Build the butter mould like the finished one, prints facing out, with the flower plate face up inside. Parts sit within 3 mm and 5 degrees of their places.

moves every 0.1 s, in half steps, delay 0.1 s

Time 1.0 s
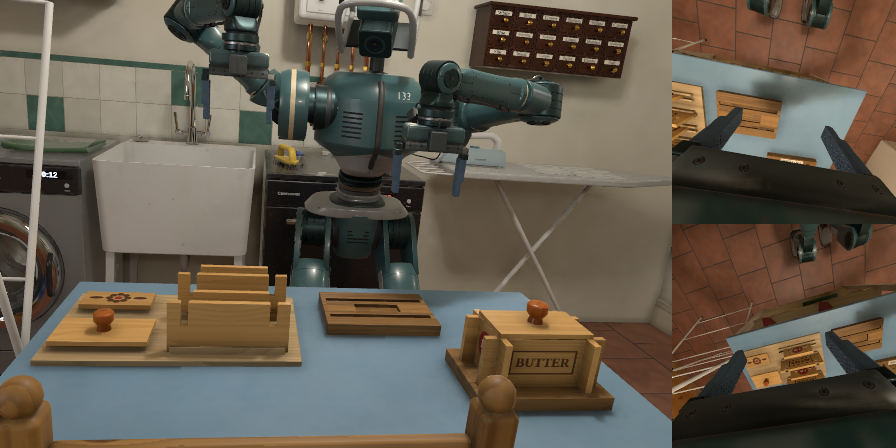C515 R454524524500600499600500509110e412475586 L549552510500600500600500509110e612505550

hold
B501499504
B502497515
B504494530
B507491545
B509489557
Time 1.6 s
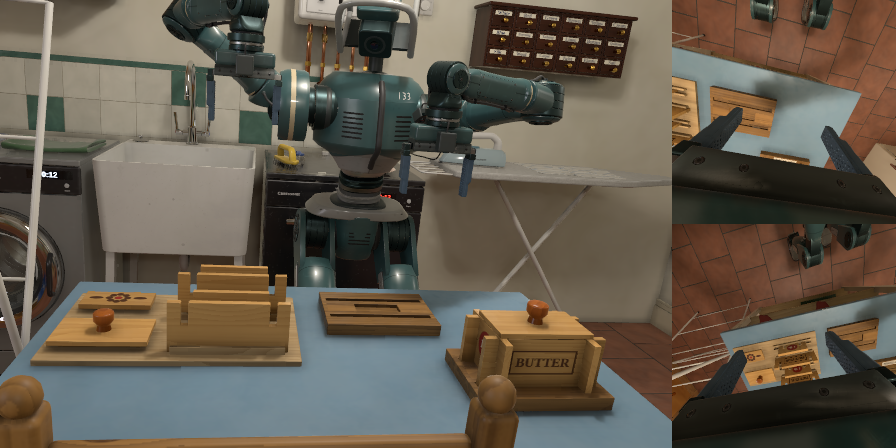C515 R460524517501600499599500517110e414475576 L556552510500600500599500517110e616505555

B511487566
B512485572
B512485575
B512485574
B511487570
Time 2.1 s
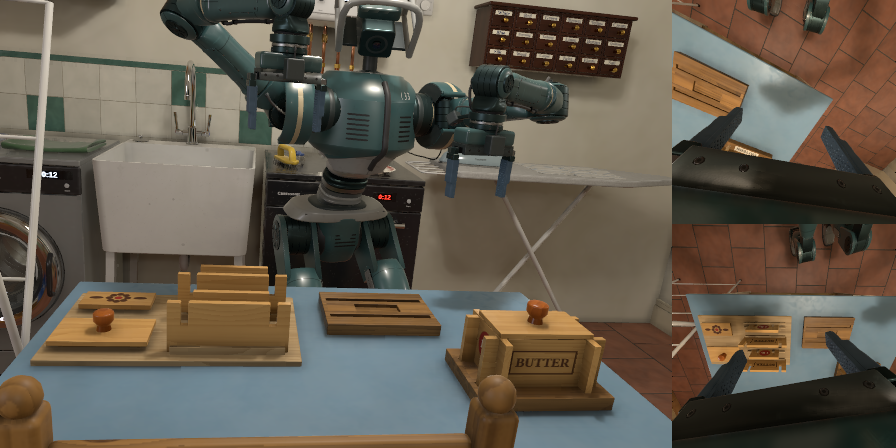C515 R485524496501600500591500542110e425475541 L579552515500600500591500542110e625505573

B510488562
B508490553
B506492541
B504495526
hold
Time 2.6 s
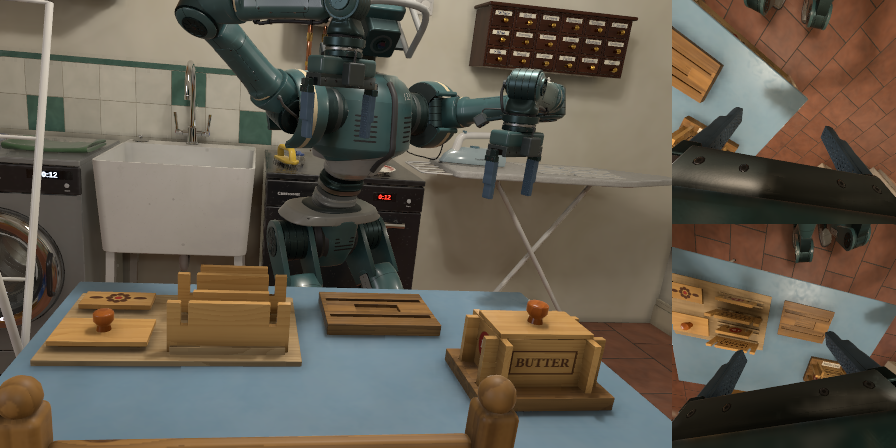C515 R504524486501600500582500557110e438475520 L594553521500600500582500557110e629505587

hold
hold
hold
hold
R485512498500510500468
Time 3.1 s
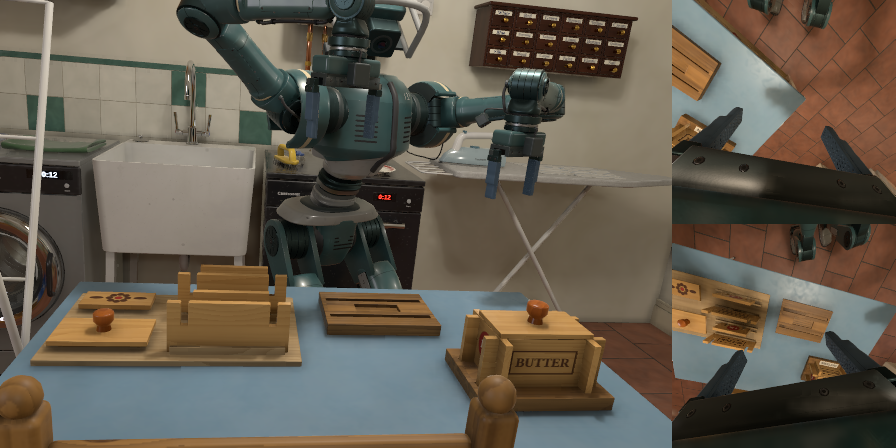C515 R505524486501600500582500557110e438475520 L594553521500600500582500557110e629505587

R467524494500520500500
R448540491500532500500
R432550487500544500500
R422558486500550500500
R417562485500552500500
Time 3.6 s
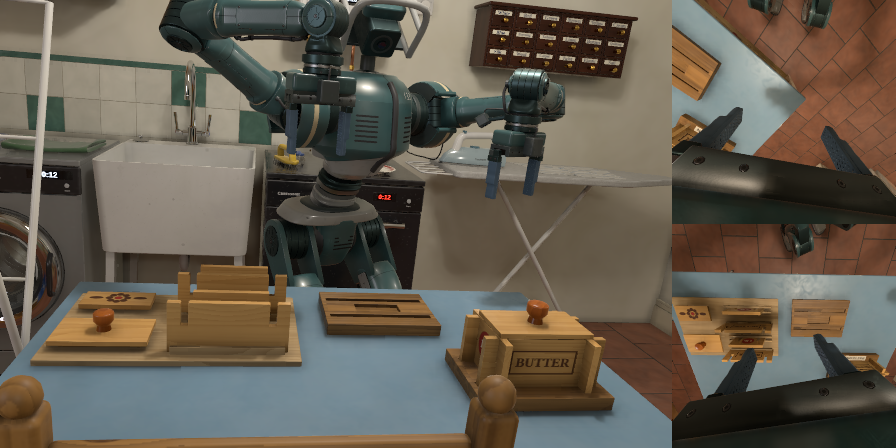C515 R490535483501600499596499528078e426486522 L594552521500600500582500557110e629505587

R415562485500554500500
R418560487501554502500
R437548490501542502500e467626499
R463534491499526502500e493646481
R469526492499522502500e506632484 Le500500500
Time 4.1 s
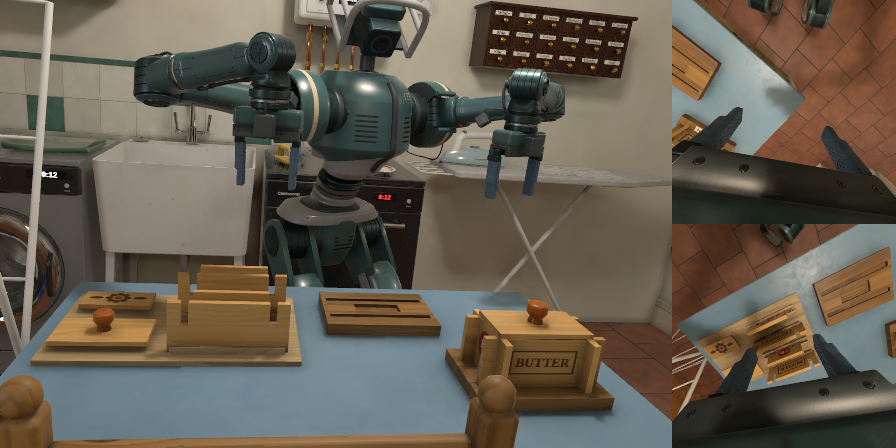C515 R473549480501600499599499489078e415518522 L594552521500600500582500557110e629505587

R463528493501524502500e499586504
R457530495501526502500e491548519
R446538491500532500500e487540528
R432548487500542500500e482548540
R422558486501550502500e483550544
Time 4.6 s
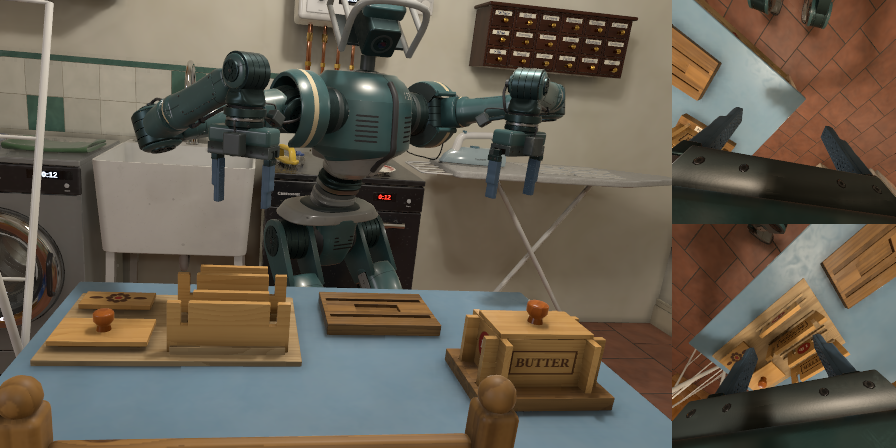C515 R460559478501600500592499461078e413535527 L594552521500600500582500557110e629505587

R419560484501552502500e481536546
R419564484500552500500e478522549
R417566485500554500500e475504548
R417564485499554502500e480500541
R417562483499554502500e488508532
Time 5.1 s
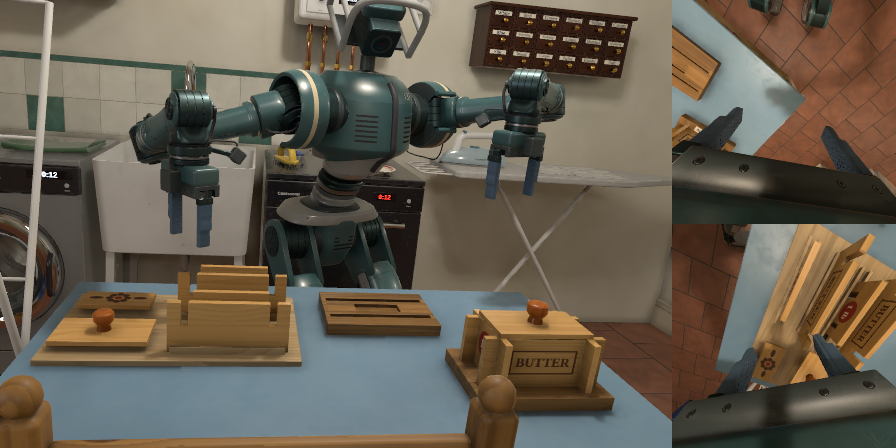C515 R438576474500600500563500422078e407540539 L594553521500600500582500557110e629505587

R417562483500554500500
R417564485500554500500
R422560486499550502500
R430556487499544502500
R452548492500532500500
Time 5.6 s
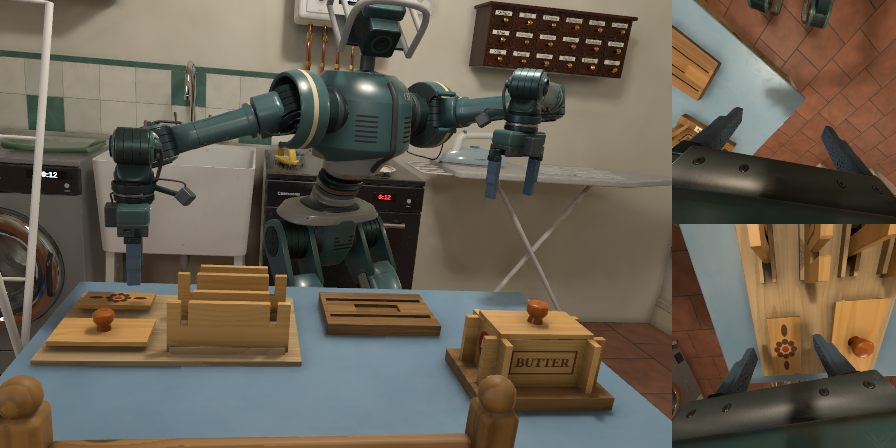C515 R419590470500600500525500403078e407544543 L594552521500600500582500557110e629505587

R476538496500516500500
R493520498
R498508499
hold
hold
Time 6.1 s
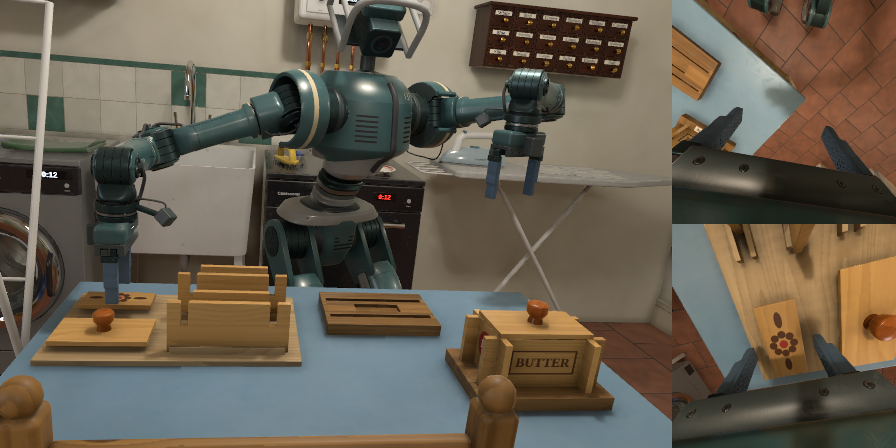C515 R414597469500600500514500401078e407545544 L594552521500600500582500557110e629505587

R500508500500502500488
R498518501
R498522501
R500518500
R500510500
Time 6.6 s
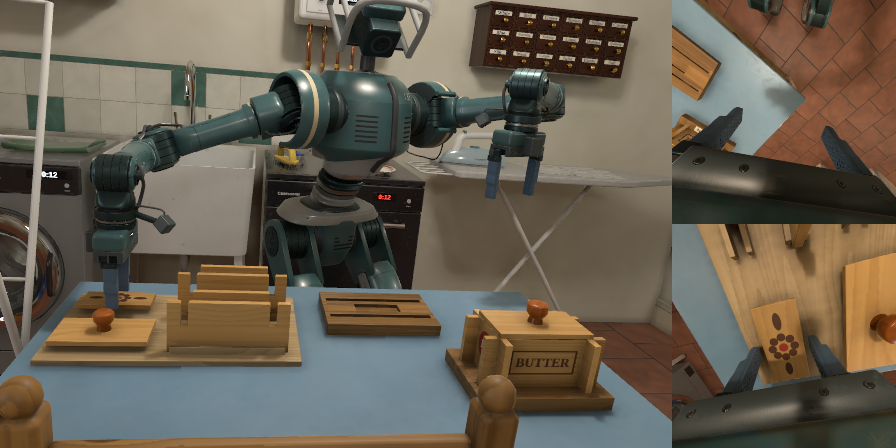C515 R414601469500600500513500401066e407546544 L594552521500600500582500557110e629505587

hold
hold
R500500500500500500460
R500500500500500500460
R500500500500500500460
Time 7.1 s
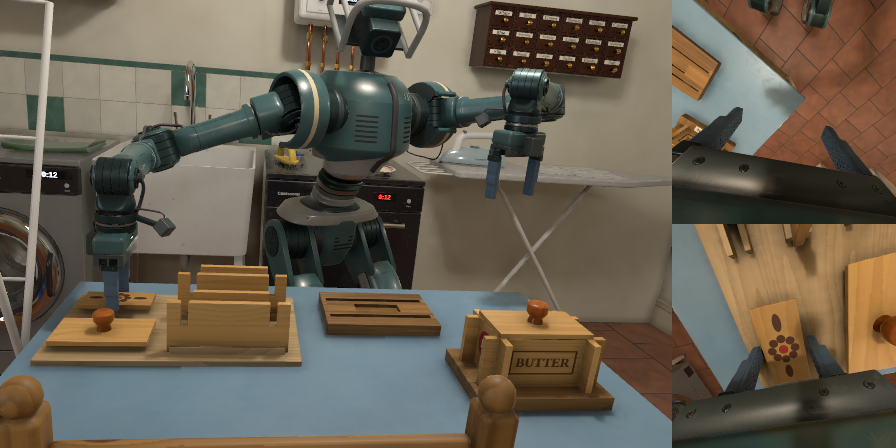C515 R414601469500600500513500401055e407546544 L594552521500600500582500557110e629505587

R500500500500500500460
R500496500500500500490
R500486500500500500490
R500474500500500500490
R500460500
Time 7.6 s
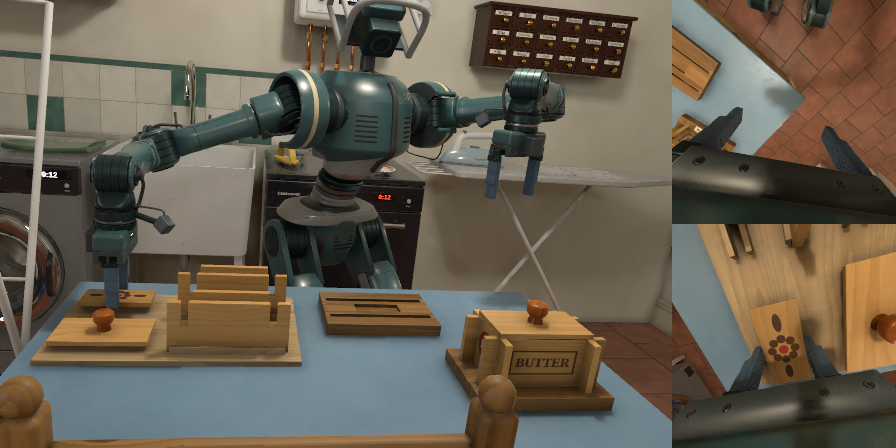C515 R414599469500600500513500401054e407545544 L594552521500600500582500557110e629505587

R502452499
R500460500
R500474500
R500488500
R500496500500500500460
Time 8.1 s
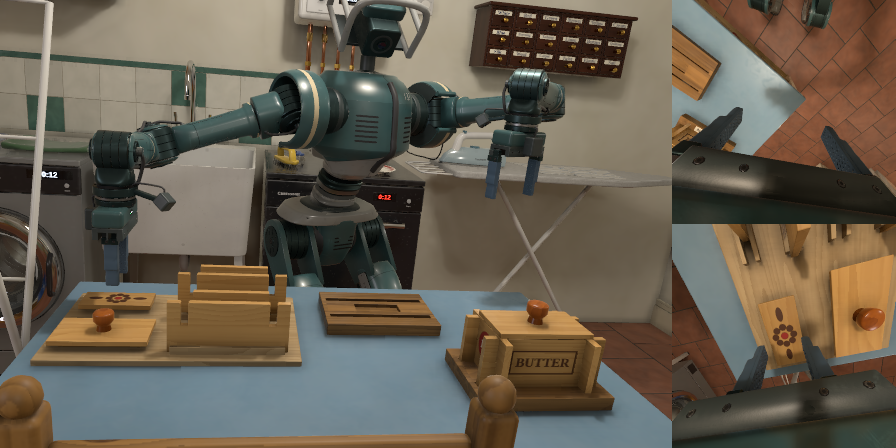C515 R414590469500600500513500401044e407544543 L594552521500600500582500557110e629505587

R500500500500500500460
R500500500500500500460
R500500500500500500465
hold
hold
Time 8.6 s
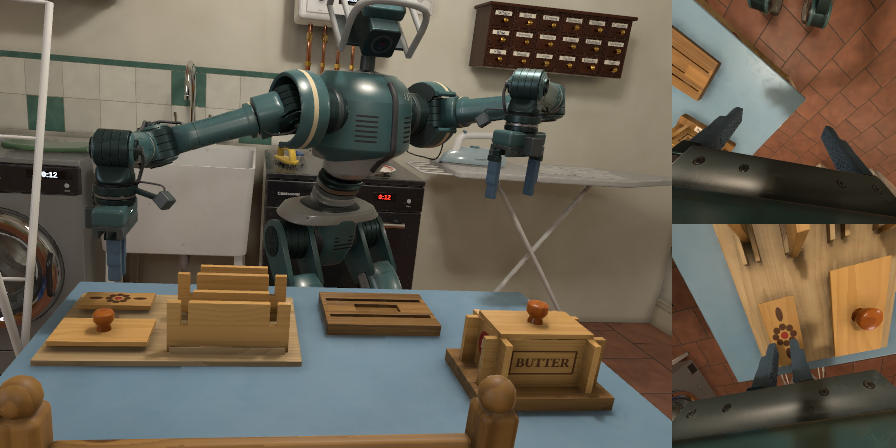C515 R414590469500600500513500401008e407544543 L594552521500600500582500557110e629505587

hold
hold
R500514500500500500540
R499526498500498500540
R499530498500498500540
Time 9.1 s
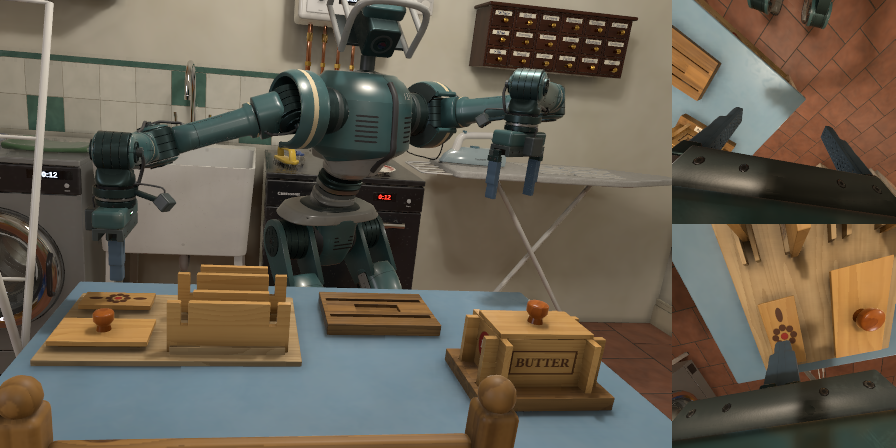C515 R414593469500600500514500401006e407544543 L594552521500600500582500557110e629505587

R501522498500498500540
R500514500500500500540
R500506500500500500540
R500500500500500500540
R500498500500500500535
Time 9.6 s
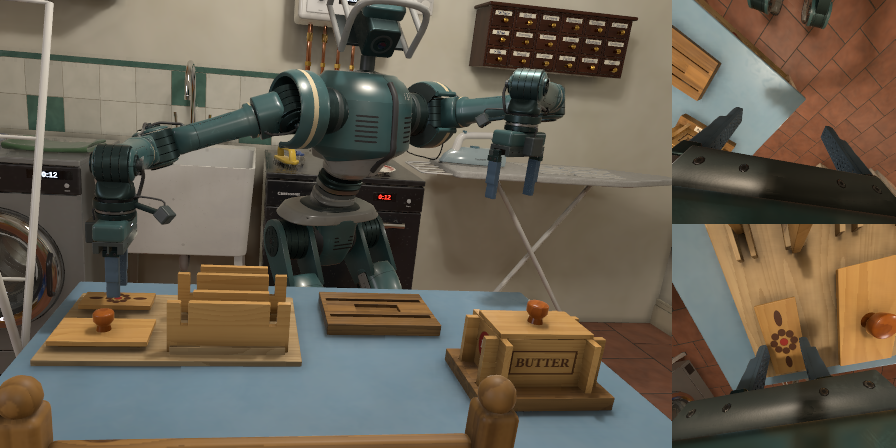C515 R414596469500600500514500401051e407544543 L594552521500600500582500557110e629505587

hold
R500500500
hold
R500502500498500501500
R500512500497500503500
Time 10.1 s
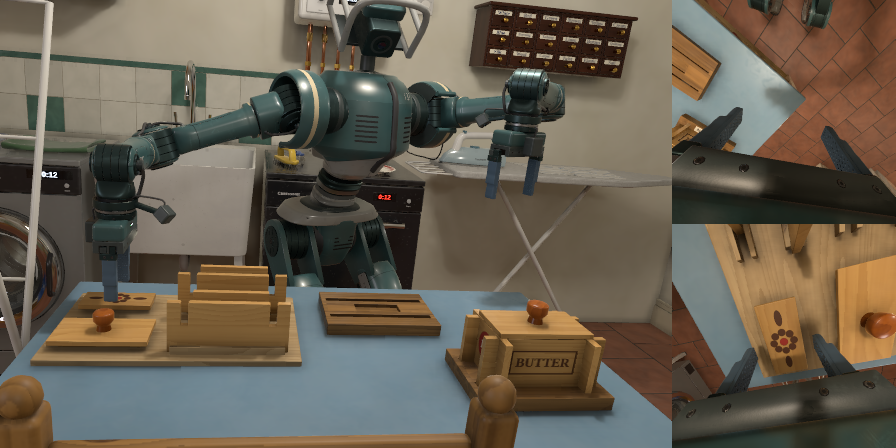C515 R414596469500600500514500401077e407545544 L594552521500600500582500557110e629505587

R500524500495500503488
R500528500497500503500
R500524500
hold
R500504500
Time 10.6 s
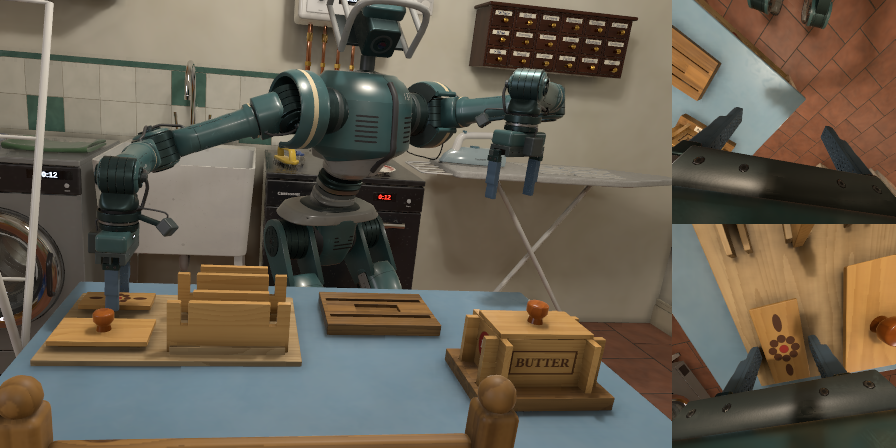C515 R414601469498600498514498401065e407546545 L594552521500600500582500557110e629505587

hold
R500500500500500500460
R500500500500500500460
R500500500500500500460
R500500500500500500490
R500494500500500500490
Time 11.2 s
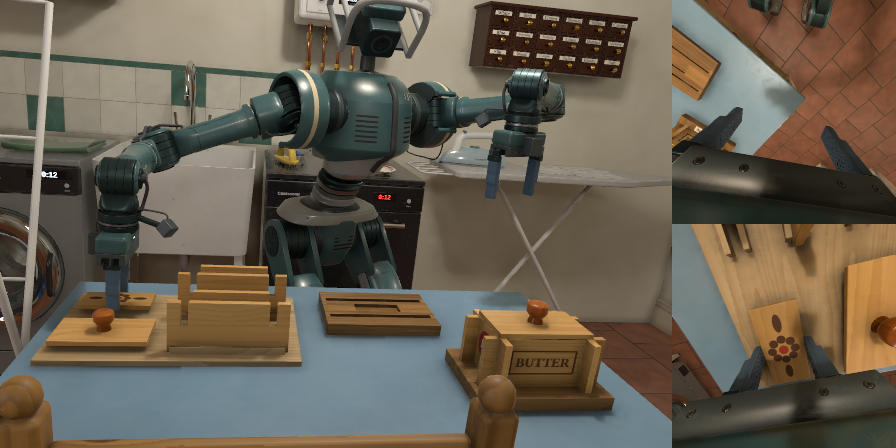C515 R414601469498600497514498401054e407546545 L594552521500600500582500557110e629505587

R500480500500500500490
R500466500
R500454500
R500456500
R500466500
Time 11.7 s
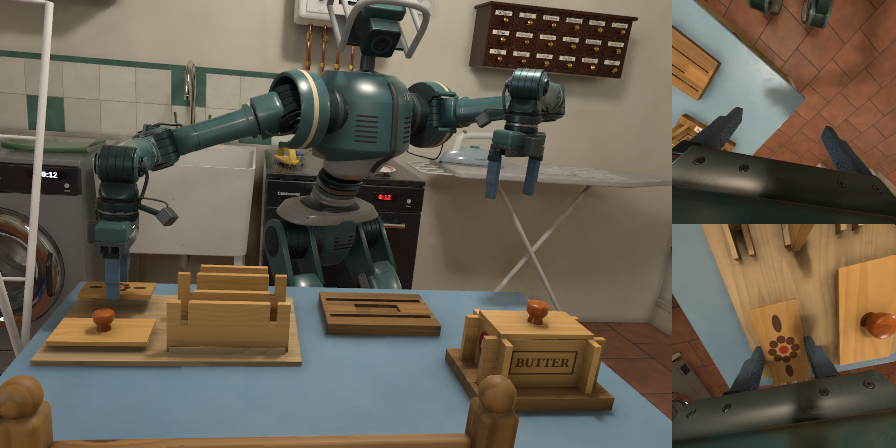C515 R414594469498600497514498401054e407545545 L594552521500600500582500557110e629505587

R500480500
hold
R500498500
hold
hold
R502480499
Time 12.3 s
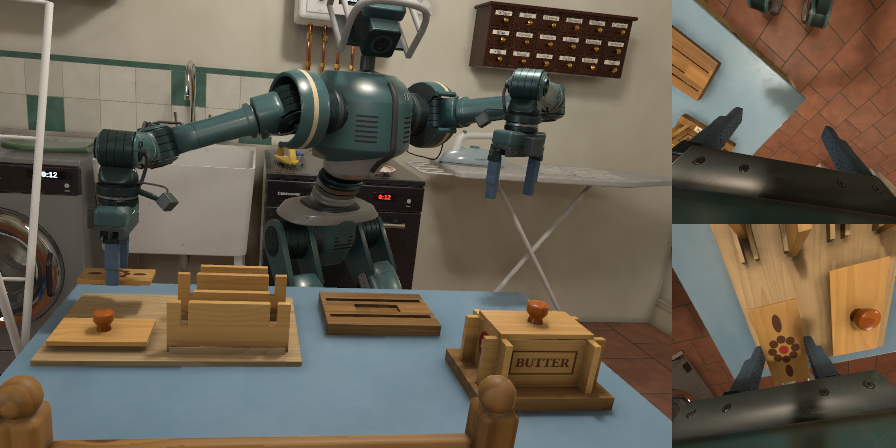C515 R414590469498600498514498401054e407544544 L594552521500600500582500557110e629505587

R506458500
R523438502
R545434505501500502500
R574448507
R596472510
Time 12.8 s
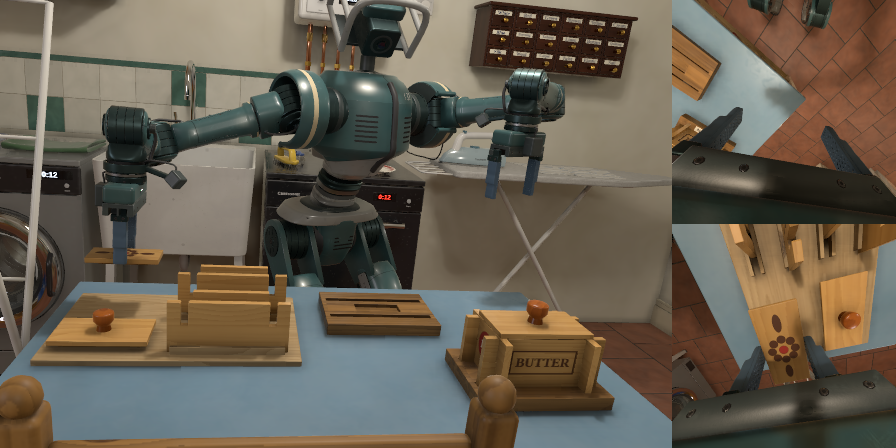C515 R420577469497600497514498401054e407541541 L594552521500600500582500557110e629505587

R607494513
R609504513
R611508514501500498500
R611508512
R613508512
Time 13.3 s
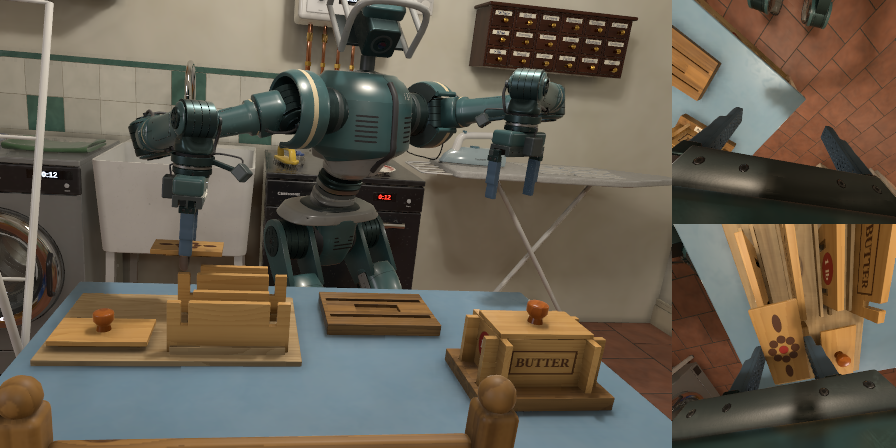C515 R448576473496600498514498401054e409535533 L594552521500600500582500557110e629505587

R611510512
R613510512
R611508512502500499500
R609508513e561408432
R611508512
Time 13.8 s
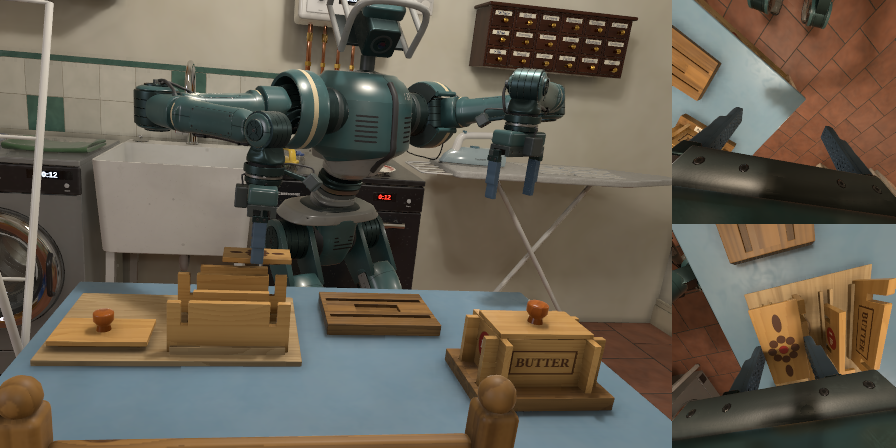C515 R477578475496600498515499401054e420514517 L594552521500600500582500557110e629505587

R613510514501502498500
R613508512
R613508512e611434450
R610510510e620434460
R608516511e621454466
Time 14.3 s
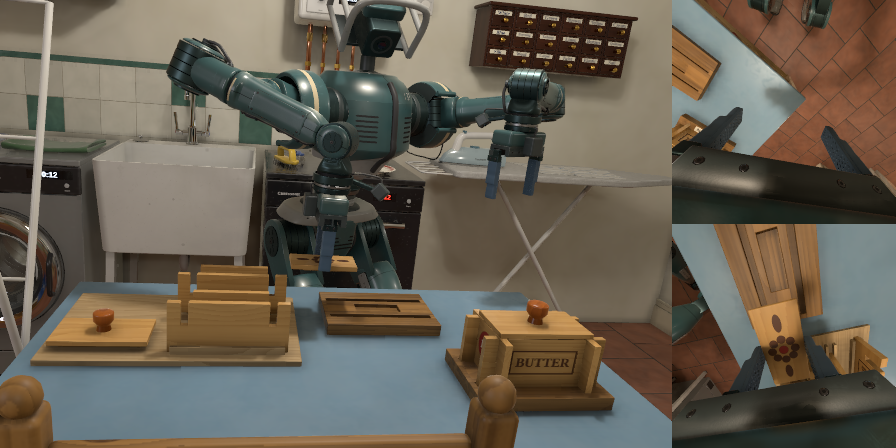C515 R506580479496600499514499401054e447495502 L594552521500600500582500557110e629505587

R602526510
R578542506
R553556505
R527552501
R512540499
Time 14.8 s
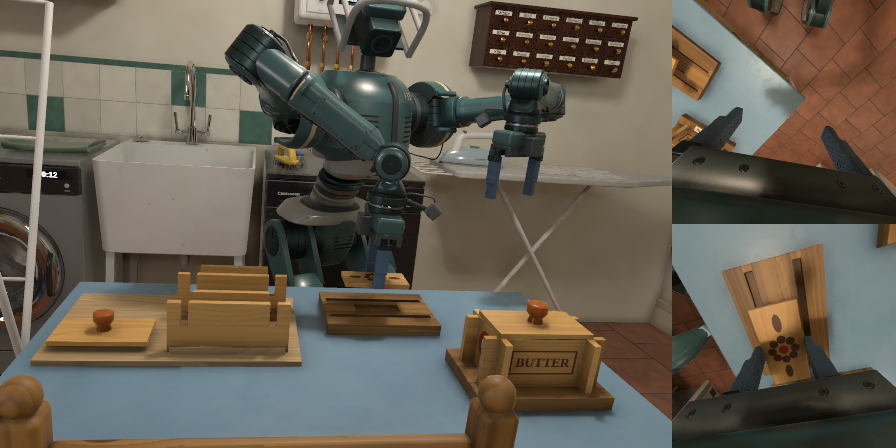C515 R527590481496600499514499401054e468496497 L594553521500600500582500557110e629505587

R504522499
hold
R500500500
hold
hold
R499502496502500499500
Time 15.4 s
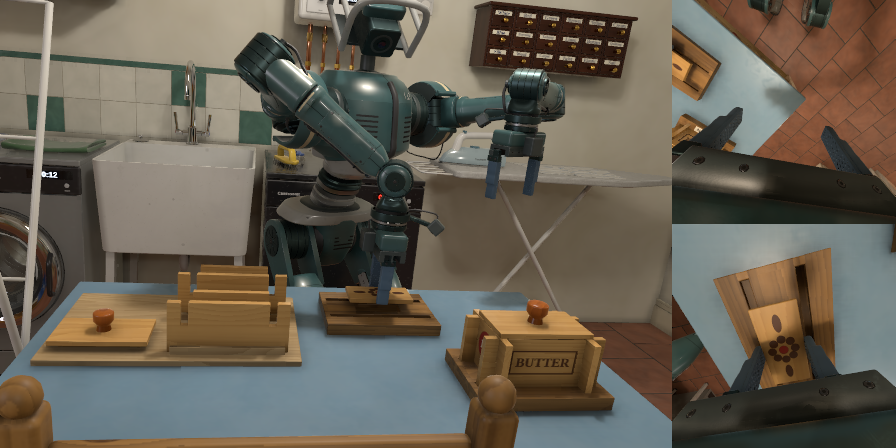C515 R528594481497600499514499401054e469497496 L594552521500600500582500557110e629505587

R498506494
R498508494
R500508494
R501508496
R499508498
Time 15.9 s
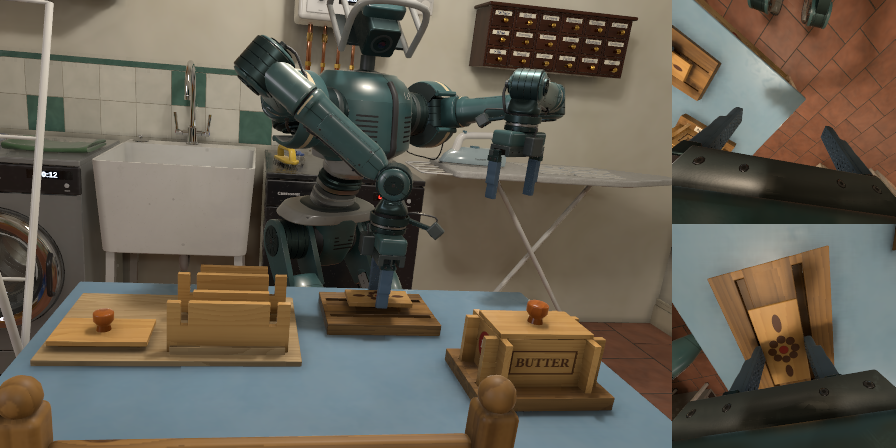C515 R527596479497600499514500401054e470499496 L594552521500600500582500557110e629505587

R500510500
R500510500
R500510500
R499510498
R500510500
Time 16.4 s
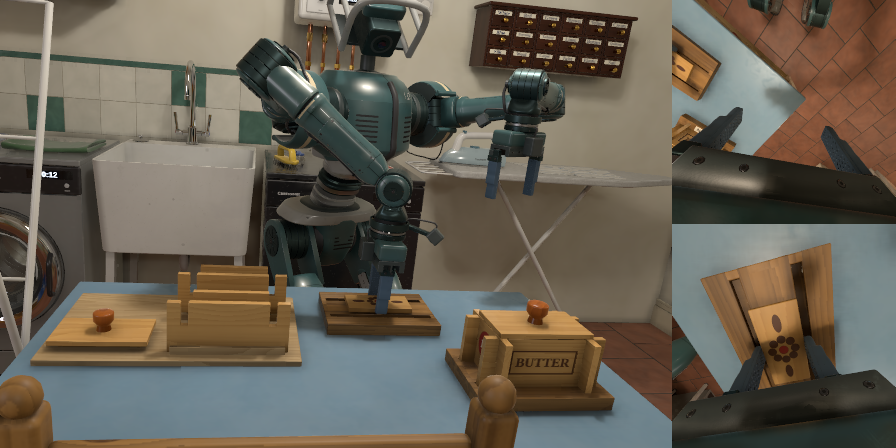C515 R527599479497600499514500401054e471500495 L594552521500600500582500557110e629505587

R500500500
hold
hold
hold
hold
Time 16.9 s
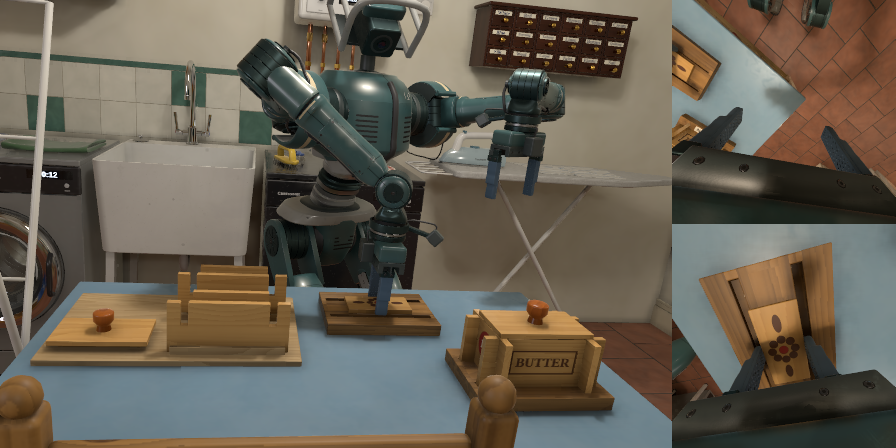C515 R527599479497600499514500401054e471500495 L594552521500600500582500557110e629505587

hold
R500500500502500499514
hold
hold
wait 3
R498482499
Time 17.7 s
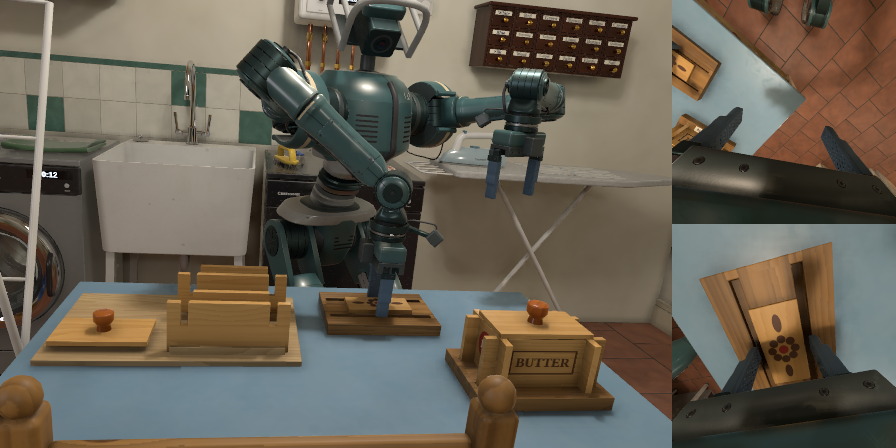C515 R527599479497600500514501401068e471500495 L594552521500600500582500557110e629505587

R491464498500500500468
R474452495
R452450490
R428456484
R410468480499500498500
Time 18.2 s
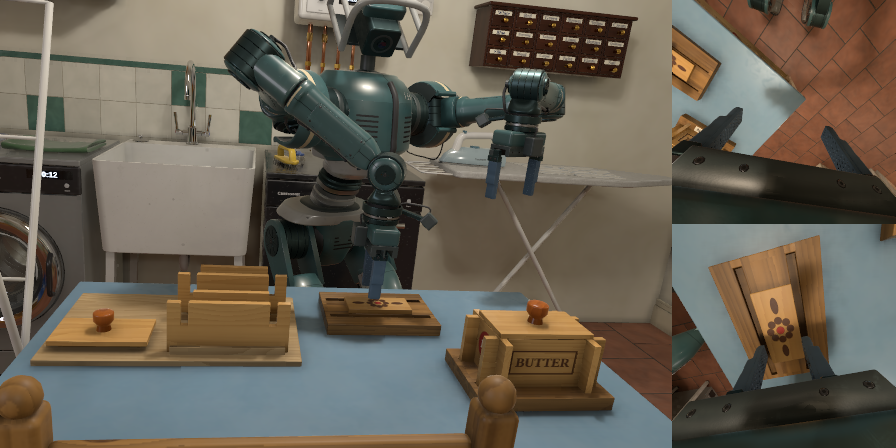C515 R520588478497600500514500401039e458495499 L594552521500600500582500557110e629505587

R403476478
R401478479
R404478480500500500500
R406478479
R403478478e415546545
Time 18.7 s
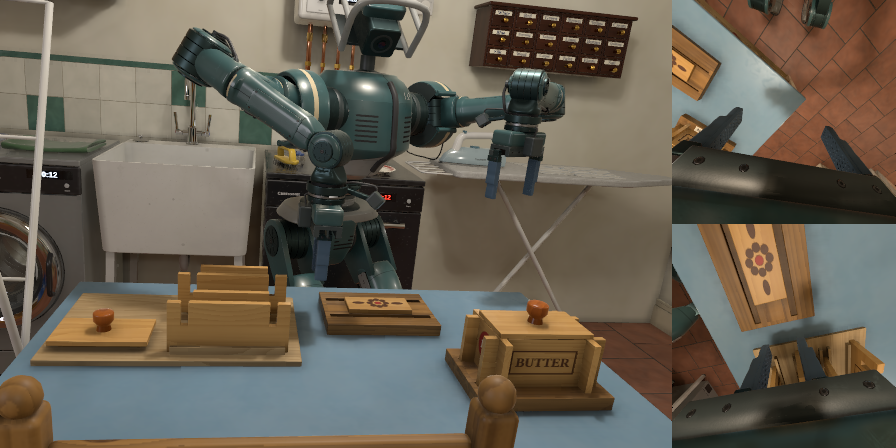C515 R495582472499600500514500401036e433499509 L594552521500600500582500557110e629505587

R403476476500500500500
R403476478
R409480478
R423494481498502501500
R440506485
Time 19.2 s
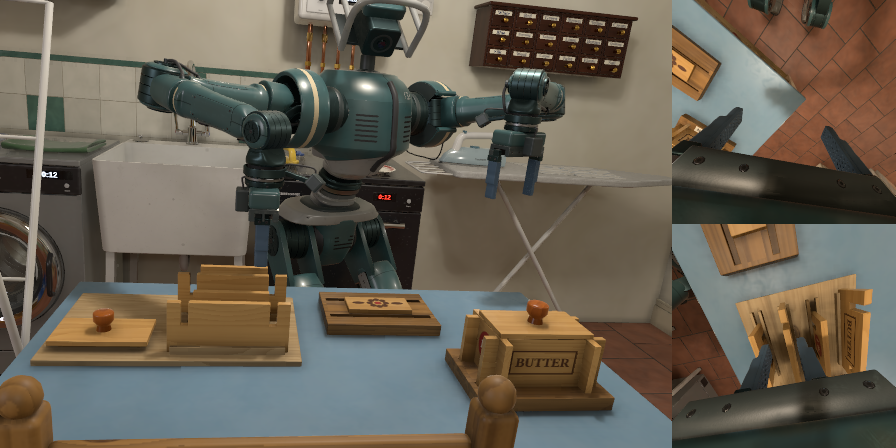C515 R470577467500600500514500401036e416518521 L594552521500600500582500557110e629505587

R465518493
R482524496501500502500
R494518500
hold
hold
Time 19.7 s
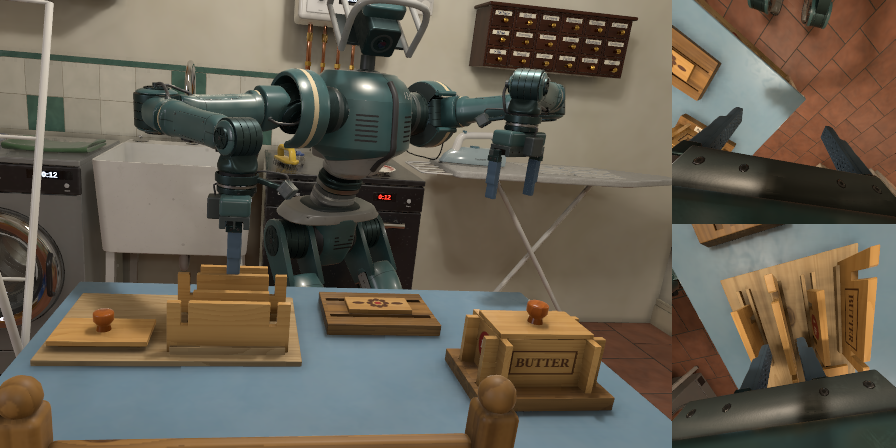C515 R464581466500600500513500401036e414523523 L594552521500600500582500557110e629505587

hold
R499516498500500500485
R499534496
R499540496
R499534498
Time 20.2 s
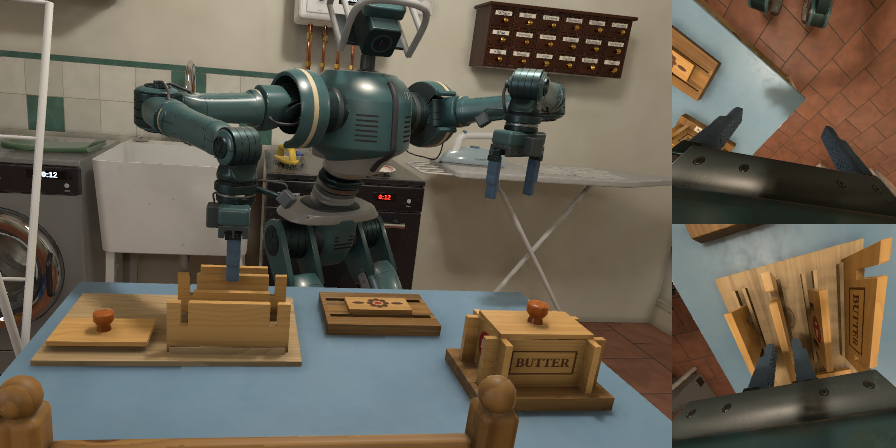C515 R463586465500600500513500401021e415521522 L594552521500600500582500557110e629505587

R500520500
hold
hold
R500500500500500500479
hold
hold
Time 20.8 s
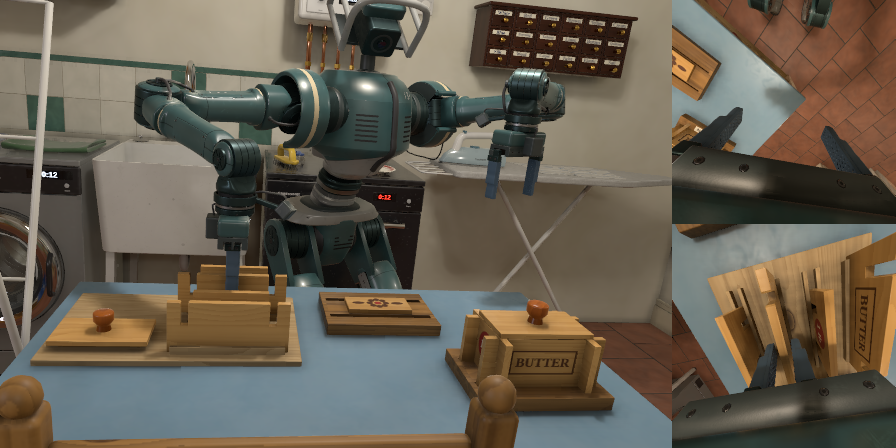C515 R463589465500600500513500401014e415520521 L594552521500600500582500557110e629505587

hold
R500498500
R500484500
R502466499
R502446499
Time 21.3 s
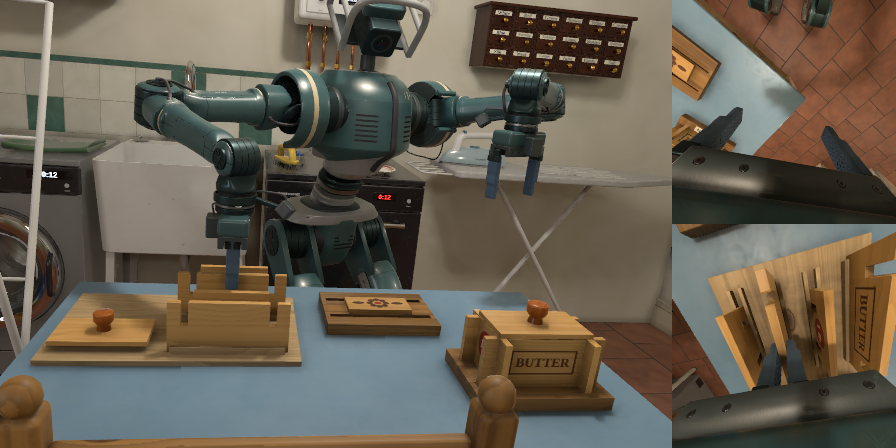C515 R463587465500600500513500401009e415521522 L594552521500600500582500557110e629505587

R500436500
R500444500
R500462500
R500480500
hold
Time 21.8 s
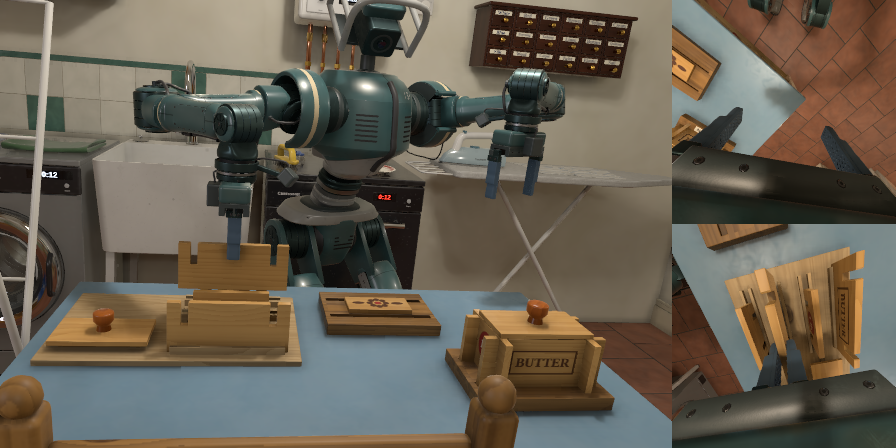C515 R463574465500600500513500401009e415522522 L594552521500600500582500557110e629505587

hold
hold
R516502506
R537504513
R560504523
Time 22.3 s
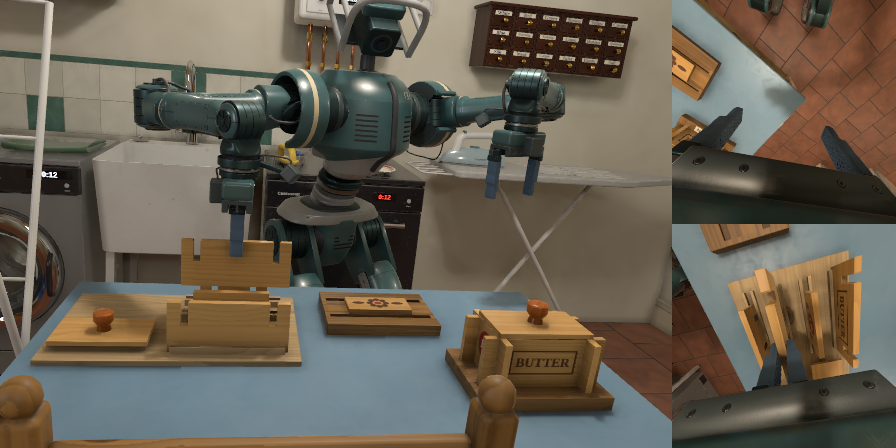C515 R467574467500600500513500401009e416519521 L594552521500600500582500557110e629505587

R578504529e532434471
R589506532
R594508533
R597508537
R599508538
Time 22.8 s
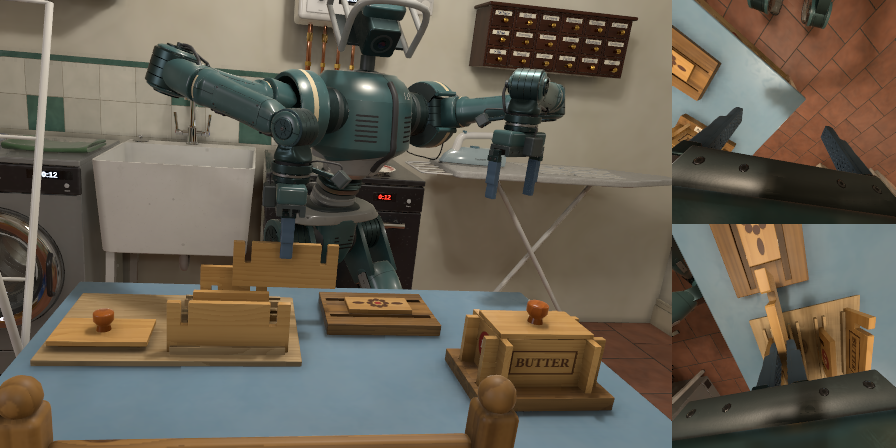C515 R490576475499600500513500401009e429500512 L594552521500600500582500557110e629505587

R598506536
R598506534
R598506536e586474467
R596508535
R587508531
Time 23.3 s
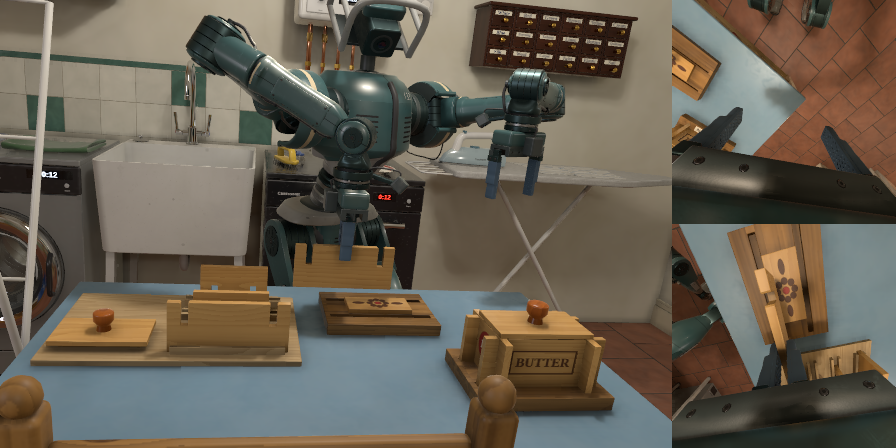C515 R515578484499600500513500401009e451490503 L594553521500600500582500557110e629505587

R571508525
R545514515
R522518506
R509514502
hold
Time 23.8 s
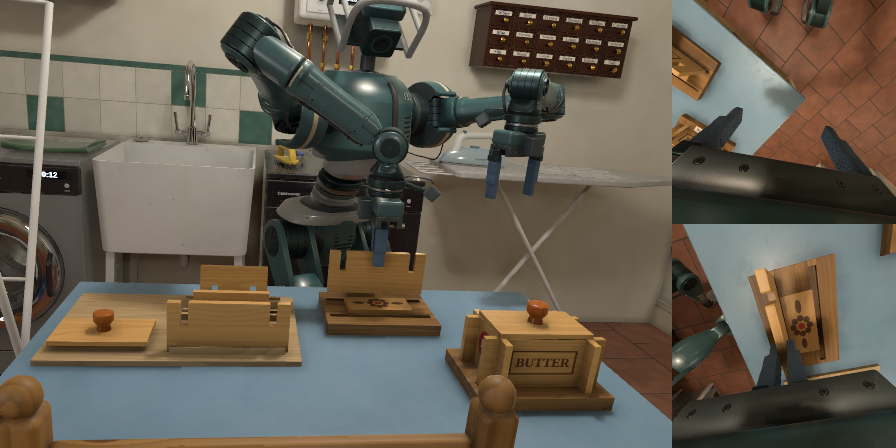C515 R527582488500600500513500401009e463489500 L594552521500600500582500557110e629505587

hold
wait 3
R498502501
R498506501
R498510501
R500510500
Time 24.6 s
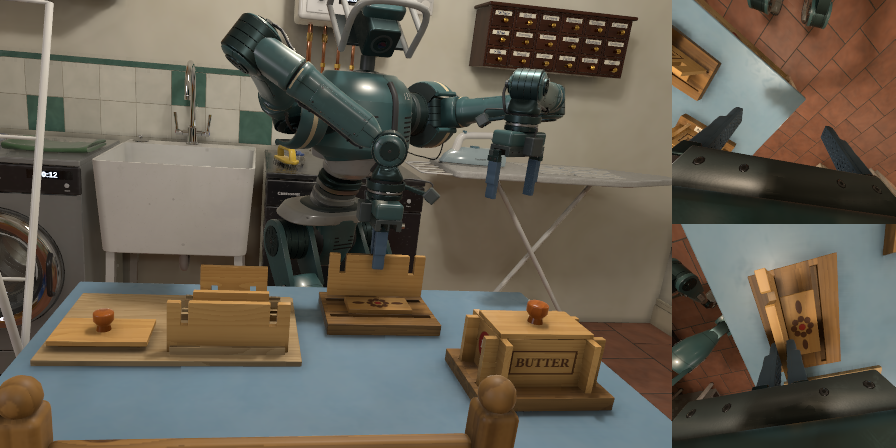C515 R526583488500600499513499401009e463490500 L594552521500600500582500557110e629505587

R500510500
R500510500
R500510500
R500510500
R500508500
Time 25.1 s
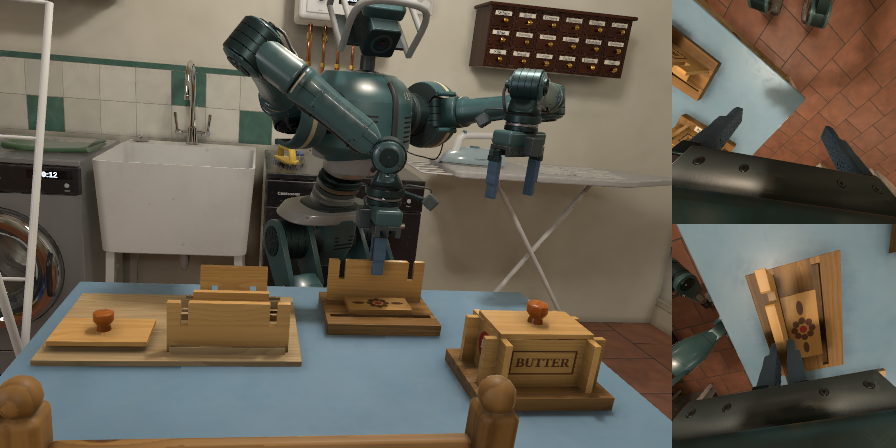C515 R526586488500600499513499401009e464491499 L594552521500600500582500557110e629505587

R500508500
R500508500
R500508500
R500500500
hold
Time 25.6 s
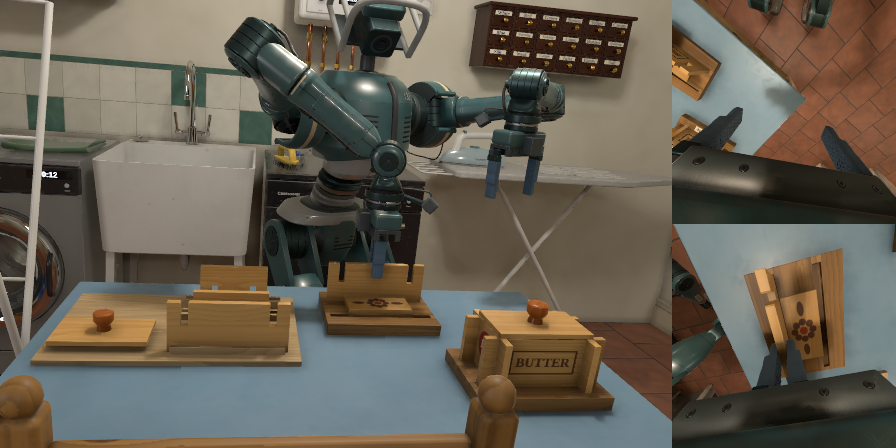C515 R526587488500600499513499401009e465491499 L594552521500600500582500557110e629505587

hold
hold
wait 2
R500500500500500500517
hold
hold
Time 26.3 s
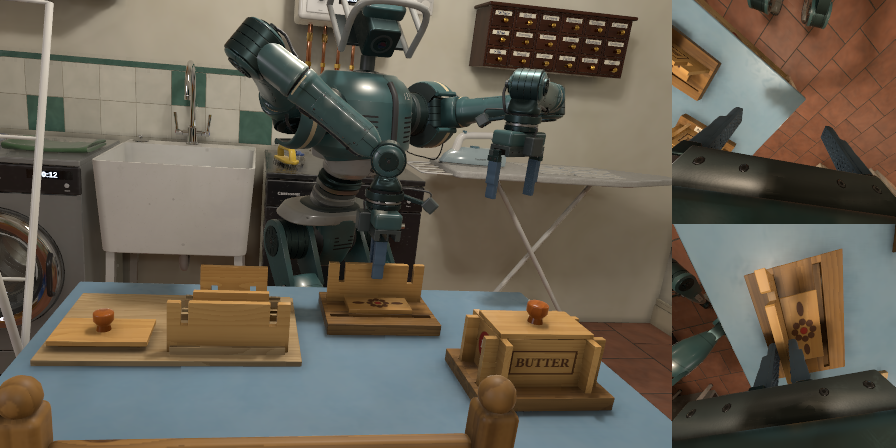C515 R526587488500600499513499401023e464491499 L594552521500600500582500557110e629505587

hold
hold
hold
hold
hold
